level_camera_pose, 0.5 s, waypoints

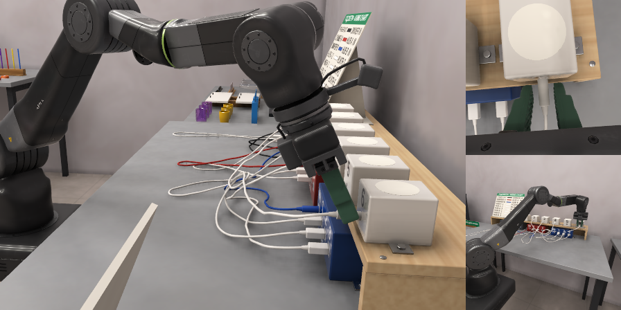R 146 224 531, 44 90 -5, -10 0 -100, 23. Base. Camera 362, 0 28 96, 100 -1 0
R537556383544590495490500400023 B500500500

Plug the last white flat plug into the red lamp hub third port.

R533549386544590496491500400023
